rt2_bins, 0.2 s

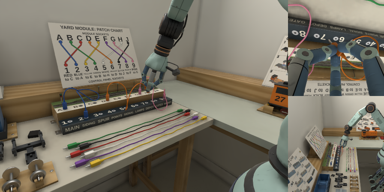R 500 -71 128, 28 14 -95, 23 95 20, 5, tips 0 -6 145, 12 5 146, -11 5 146. Base. Camera -39 349 326, 76 -56 -33, -58 -81 4

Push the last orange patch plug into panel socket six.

0 134 130 132 153 124 112 255 128 128 128 128 128 128 128 128 128 128 128 128
